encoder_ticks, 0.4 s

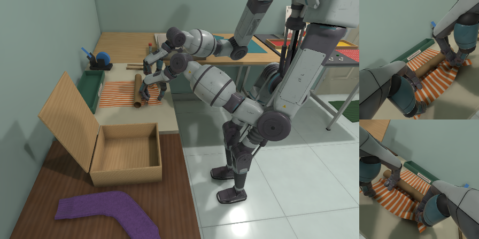R joints 7 24 -11 119 19 -66 12, 555 -195 822, 8 8 -99, 98 18 9, 0, tips 18 49 154, 26 61 154, 6 59 154. L joints 17 12 -37 112 -4 -72 33, 554 -44 803, 7 -8 -99, -98 16 -8, 36, tips 21 -27 153, 30 -83 155, 6 -85 155. Torso joints 552. Base. Camera 555 831 1384, -13 -76 -64, -99 12 6
2126,2318,1921,3400,2259,1293,2190,0,18,49,154,26,61,154,6,59,154,2247,2187,1625,3319,2000,1234,2427,36,21,-27,153,30,-83,155,6,-85,155,552,0,0,2048

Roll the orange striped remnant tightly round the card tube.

2128,2318,1921,3399,2260,1293,2190,0,24,77,143,29,43,148,7,52,150,2249,2187,1626,3309,1996,1246,2427,21,22,-34,153,30,-72,155,6,-77,155,552,0,0,2048
